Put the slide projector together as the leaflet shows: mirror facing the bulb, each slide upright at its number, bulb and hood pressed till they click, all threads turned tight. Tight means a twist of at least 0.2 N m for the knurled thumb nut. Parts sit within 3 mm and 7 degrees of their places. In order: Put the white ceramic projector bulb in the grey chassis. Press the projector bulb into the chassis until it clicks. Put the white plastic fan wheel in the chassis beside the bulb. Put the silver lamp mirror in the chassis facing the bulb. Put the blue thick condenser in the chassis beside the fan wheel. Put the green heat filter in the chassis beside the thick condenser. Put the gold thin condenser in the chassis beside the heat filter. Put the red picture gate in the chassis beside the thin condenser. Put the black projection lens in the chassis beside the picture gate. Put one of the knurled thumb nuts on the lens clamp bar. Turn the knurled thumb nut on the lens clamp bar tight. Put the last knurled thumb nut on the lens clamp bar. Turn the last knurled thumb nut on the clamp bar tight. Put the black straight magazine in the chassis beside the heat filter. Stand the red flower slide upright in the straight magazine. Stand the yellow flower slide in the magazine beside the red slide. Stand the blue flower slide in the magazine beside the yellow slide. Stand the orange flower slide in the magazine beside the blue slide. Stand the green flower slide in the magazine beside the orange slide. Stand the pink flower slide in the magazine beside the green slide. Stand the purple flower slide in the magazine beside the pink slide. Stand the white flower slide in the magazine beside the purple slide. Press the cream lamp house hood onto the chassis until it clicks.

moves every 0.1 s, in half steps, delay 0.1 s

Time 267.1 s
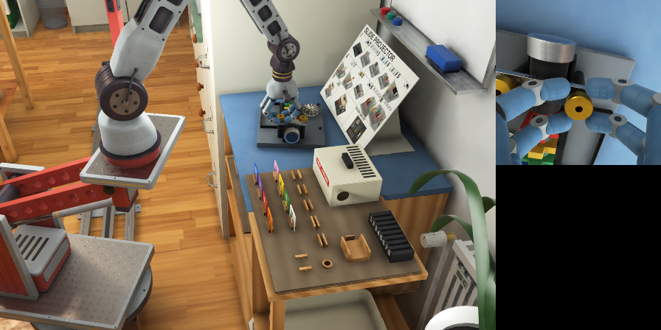C538 R522709579500600500401500483012t519486631i518514630m482514631r482486631e468572559

hold
R500500500500506500500t500502500i500499500m500499500r500502500
R500500500500512500500t500506500i500495500m500495500r500505500
R500500500500514502500r500505500
R500500500500514502500t500504500i500495500m500495500r500505500
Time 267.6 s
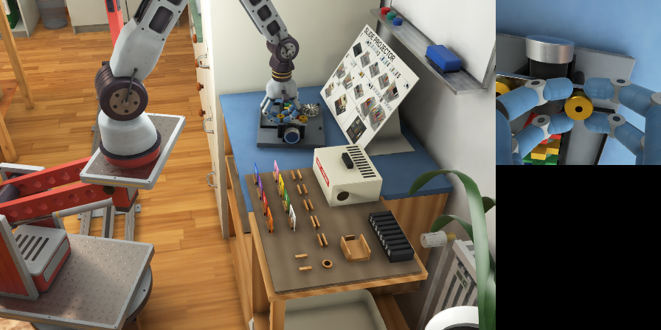C538 R522709579500600500401500488006t519490631i518511631m482512631r482488631e468571559

R500500500500514500500t500504500i500495500m500495500r500505500
R500500500500522500500t500504500i500495500m500499500r500505500
R500500500500558500500t500499499i500499499m500499499r500501499
R500500500500596500500t500500498i500497497m500496497r500503497
R500500500500614500500t500504497i500493496m500491496r500507496
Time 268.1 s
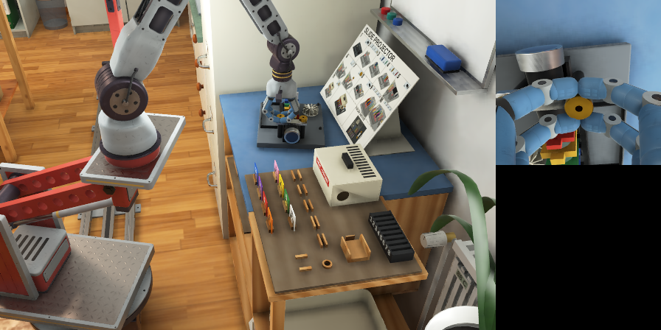C538 R522709579500600500403500523000t519493631i518507631m482509631r482494631e468572559

R500500498500618502500t500506497i500492496m500491496r500508496
R500500498500618502500m500491496
R500500500500618500500i500492496r500508496
R500500500500618500500
R500500500500618500500t500505497
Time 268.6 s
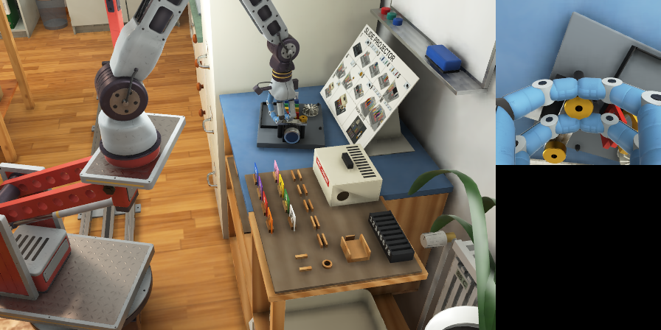C538 R522709579500600500476500597000t519494630i518505630m482506630r482495630e468572559

R500500498502618502500
R500500500502618500500
R500500500500618500500
R500500500500618502500m500491495
R502500500500618502500
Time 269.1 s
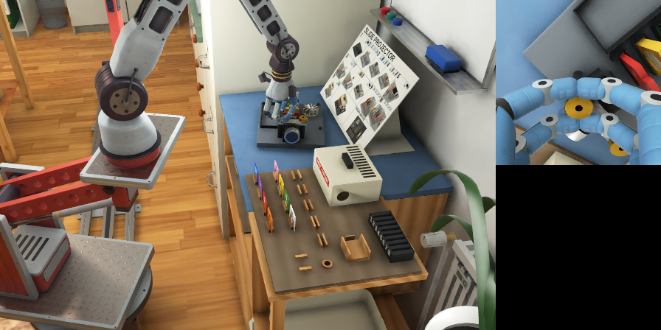C538 R522709579500600500575500566000t519494630i518505630m482507630r482495630e468571559

R502500500500618500500
R500500500500618500500
R500500498502618500500
R500500498502618500500
R500500498500618502500
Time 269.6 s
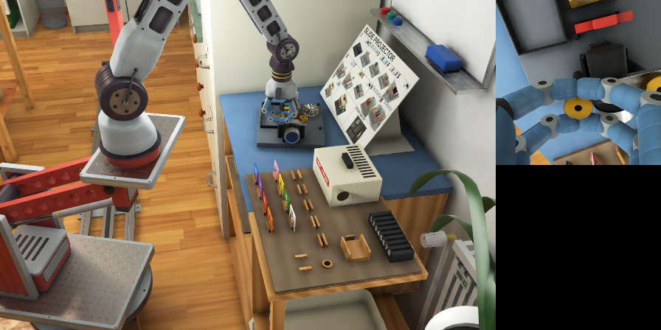C538 R522709579500600500593500463000t519494630i518505630m482506630r482495630e468572559

R500500500500618502500
R500500500500618500500
R500500498500618500500
R500500498500618502500
R500500500500618502500
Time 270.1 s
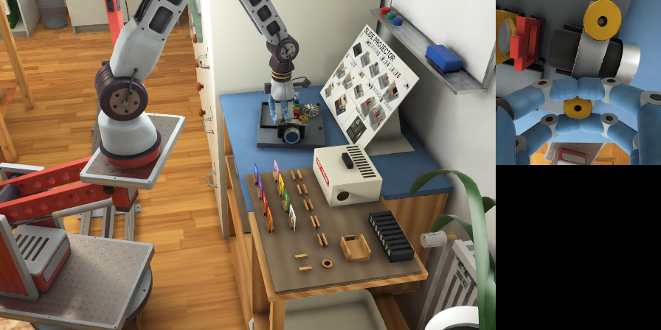C538 R522709579500600500509500400000t519494630i518505630m482506630r482495630e468572559

R500500500500620500500
R500500500500620500500
R500500500500610500500
R500500498500568500500
R500500498500526500500
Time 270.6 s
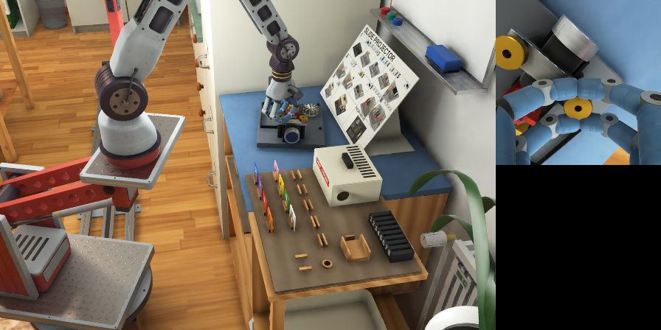C538 R522709579500600500419500441000t519494630i518505630m482506630r482495630e468572559

hold
hold
R500500500500452500500
R500500500500406500500t500502498i500496497m500495497r500504497
R500500498500388500500t500496500i500503500m500502499r500497499
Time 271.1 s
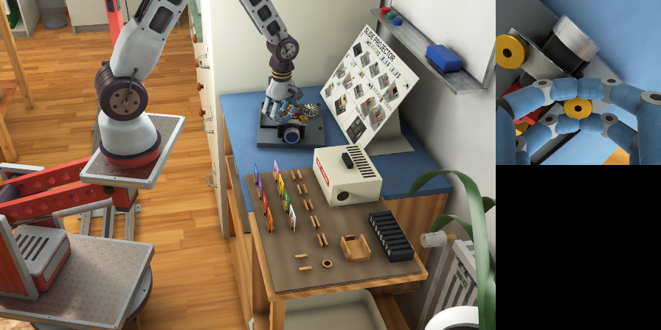C538 R522710579500600500431500428000t519494630i518505630m482506630r482495630e468572559

R500500498500386500500t500493500i500508500m500507500r500492500
R500500500500386500500t500493501i500508501m500508501
R500500500500388498500m500506501r500494501
R500500500500388498500r500497500
R500500500500386500500i500501500r500499500
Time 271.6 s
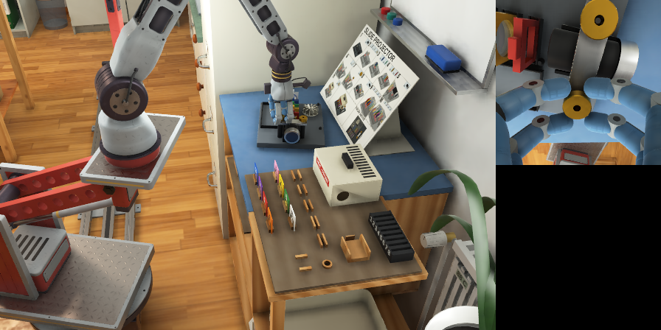C538 R522710579501600500538500407012t519486631i518513631m482514631r482486631e468571559

R502500500500386500500
R500500500500388500500
R500500500500388500500
R500500500500388500500
R500500500500388500500
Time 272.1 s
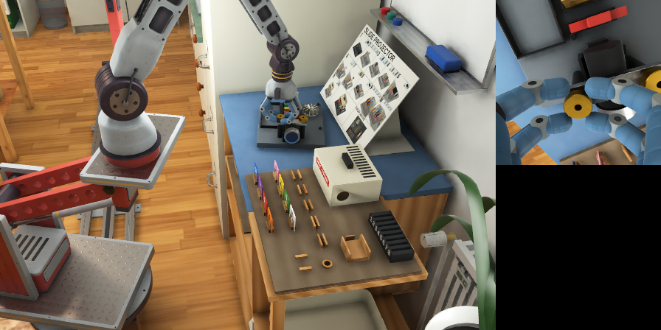C538 R522710579500600500597500477012t519486631i518514631m482514631r482486631e468572559

R500500500500386500500
R500500500500386498500
R500500500500388498500
R500500500500388500500
R500500500500388500500
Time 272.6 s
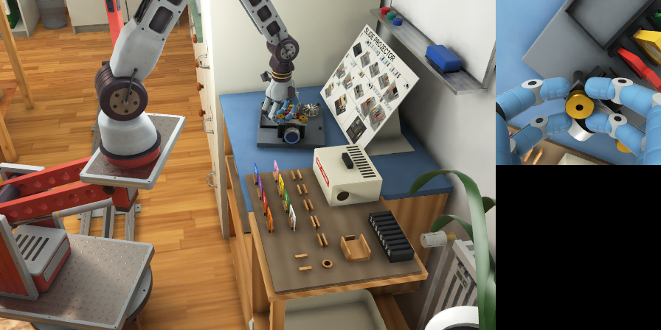C538 R522710579500600500561500580012t519486631i518514631m482514631r482486631e468572559

R500500500500388500500
R500500500500386498500
R500500500500386498500
R500500500498388498500
R500500502498388500500
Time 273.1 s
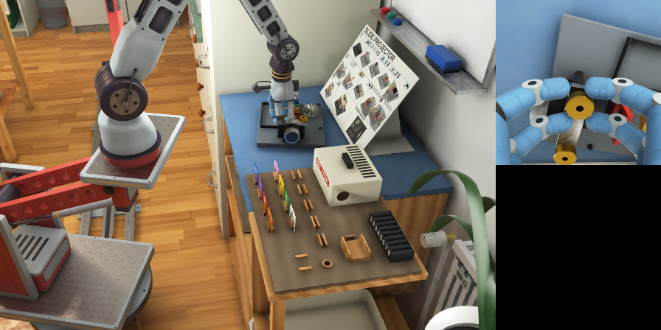C538 R522709579500600500471500596012t519486631i518514631m482514631r482486631e468572559

R500500502500388500500
R500500500500388500500
R500500498500388500500
R500500500500388498500
R500500500500394498500
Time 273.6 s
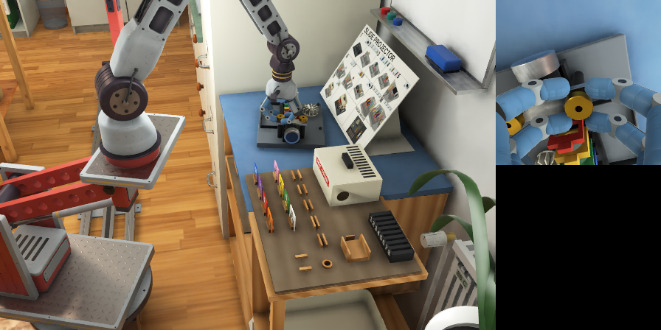C538 R522709579500600500403500523012t519486631i518514631m482514631r482486631e468572559

R500500500500434500500
R500500500500476500500
hold
hold
R500500500500506500500t500503500i500498500m500498500r500502500
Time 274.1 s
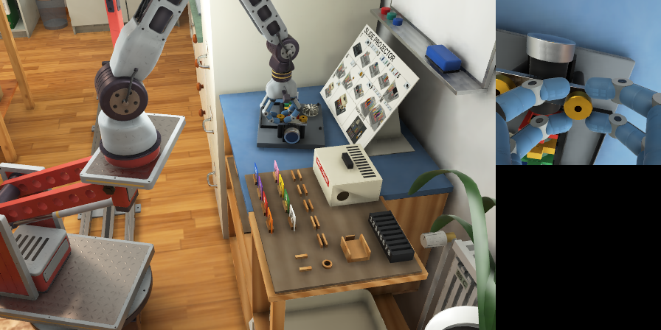C538 R522709579500600500402500482012t519486631i518514631m482514631r482486631e468572559

R500500500500512500500t500506500i500495500m500495500r500505500
R500500500500514500500m500495500
R500500500500514500500t500504500i500495500m500495500r500505500
R500500500500514500500t500504500i500495500m500495500r500505500
R500500500500522500500t500504500i500495500m500499500r500505500
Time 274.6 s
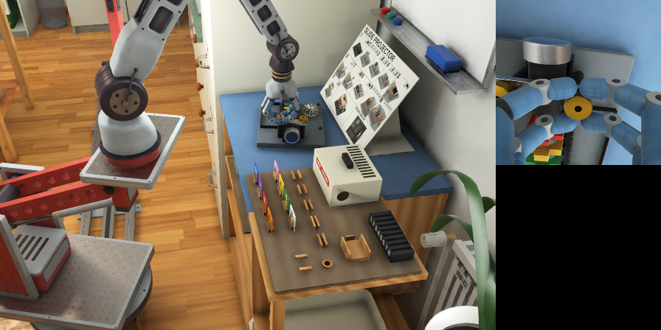C538 R522709579500600500400500493000t519492631i518508631m482509631r482491631e468572559

R500500500500558502500t500500499i500498499m500497499r500502499
R500500500500596502500t500503498i500494497m500494497r500506497
R500500498500614500500t500505496i500493495m500491495r500507495
R500500498500618500500i500492496m500491495r500507496
R500500500500618500500i500492496m500491495r500507496
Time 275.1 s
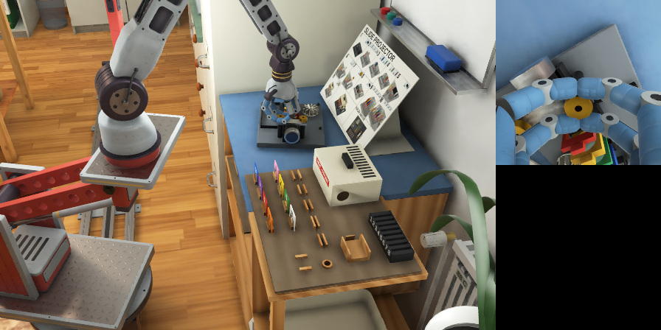C538 R522709579500600500421500562000t519494630i518506630m482507631r482495630e468572559

R500500500500618502500t500505497m500491495
R500500500502618502500i500492495r500507496
R500500498500618500500
R500500498500618500500
R500500500500618500500
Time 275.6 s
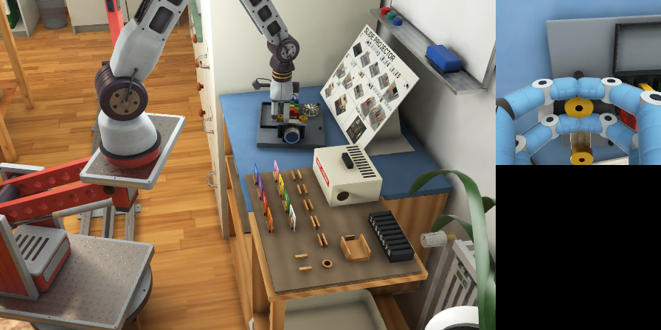C538 R522710579500600500519500598000t519494630i518505630m482505630r482496630e468572559

R500500500500618500500
R500500500502618500500
R500500500502620500500
R500500498500618502500
R500500500500618502500
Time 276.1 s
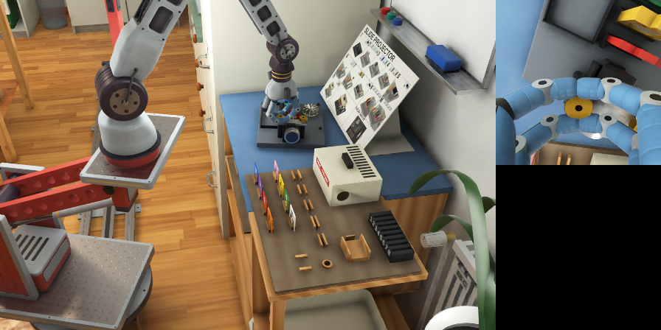C538 R522710579500600500599500517000t519494630i518505630m482505630r482495630e468572559

R500500500500618500500
R500500498500618500500
R500500498502618500500
R500500500502620500500r500507496
R500500500500618502500
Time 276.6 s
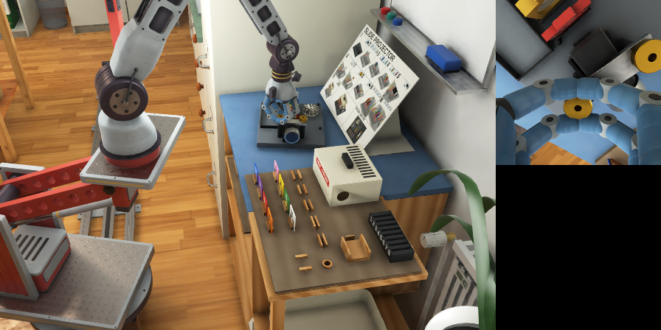C538 R522710579501600500568500427000t519495630i518504630m482505630r482495630e468572559

R500500498500618502500m500492495
R500500498500618500500
R500500500500618500500
R500500500500618500500
R500500500500620500500
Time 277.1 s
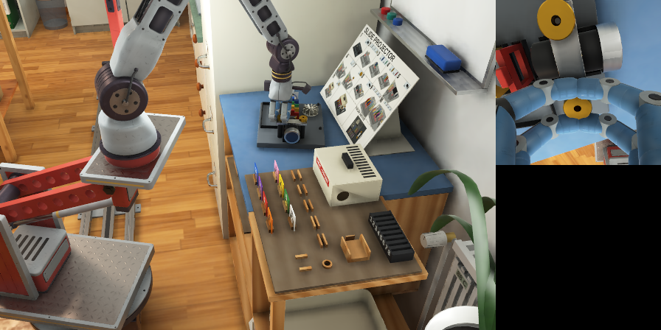C538 R522710579500600500466500406000t519495630i518504630m482505630r482495630e468572559

R500500500500612500500
R500500500500570500500
hold
Ri500494497m500493496r500506497
Rt499503498i500495497m500494497r500505497
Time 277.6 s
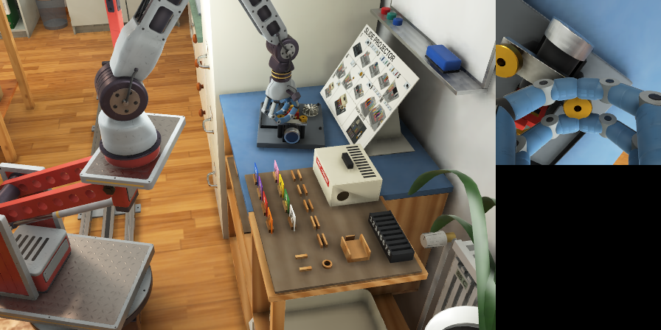C538 R522710579501600499416500445000t519495630i518504630m482505630r482495630e468572559

R502500498500492500500i500496497
R502500498500454500500t500500499i500499498m500498498r500501498
R500500500500412500500t500495500i500506500m500504500r500495500
R500500500500392500500t500492501i500510501m500509501r500491501
R500500500500386500500t500492501i500510501m500510501
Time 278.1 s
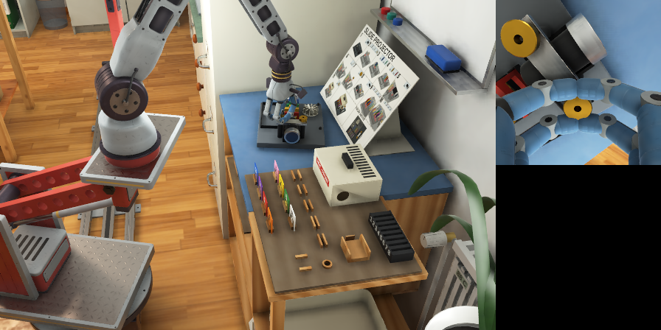C538 R522710579500600500456500410002t518490630i518508630m482508630r482491630e468572559

R500500500500386500500t500494501i500507501m500508501r500493501
R500500500500388500500t500498500i500503500m500503500r500497500
R500500500500388500500r500499500
R500500500500386500500
R500500500500386500500i500499500r500501500
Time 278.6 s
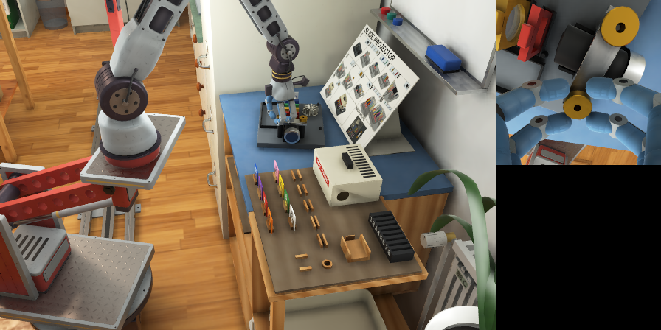C538 R522710579500600500557500418013t518486631i518515630m482514631r482485631e468572559

R500500500500388500500
R500500500500388498500
R500500500500388498500
R500500500500388500500
R500500500500386500500
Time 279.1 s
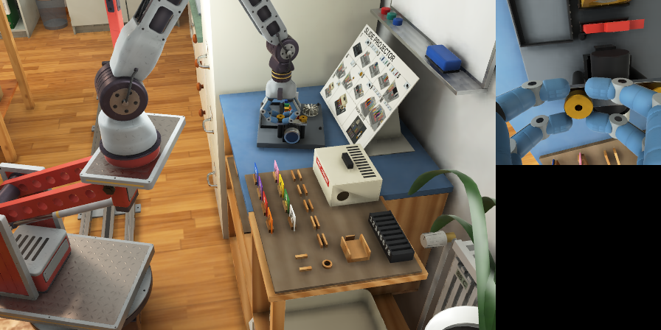C538 R522710579500600500600500497012t518486631i518514630m482514631r482486631e468572559

R500500500500386500500
R500500500500388500500
R502500500500388500500
R500500500500388500500
R500500500500388498500
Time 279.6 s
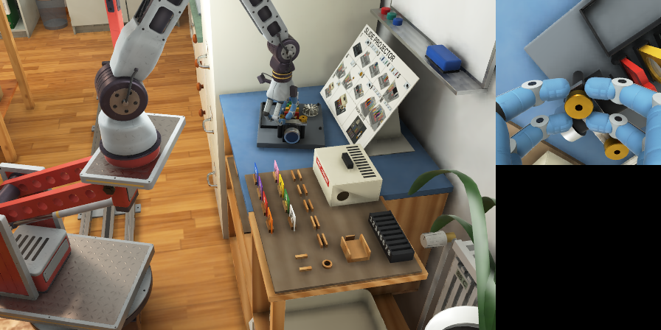C538 R522710579500600500552500585012t518486631i518514630m482514631r482486631e469572559

R500500500500386498500
R500500500500386500500
R500500500498388500500
R500500500500388498500
R500500500500388498500
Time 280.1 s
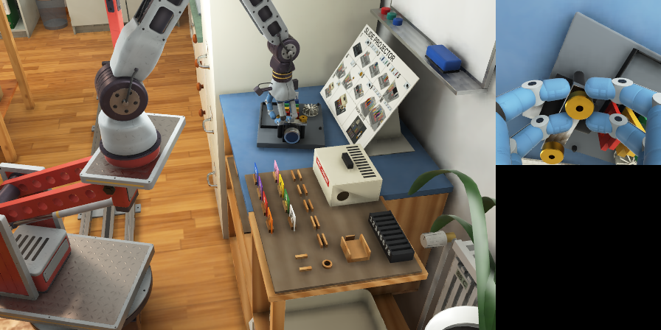C538 R522710579500600500452500588012t518486631i518514630m482514631r482486631e469572559

R500500500500388500500
R500500500500386500500
R500500500500386498500
R500500500500396498500
R500500500500434500500
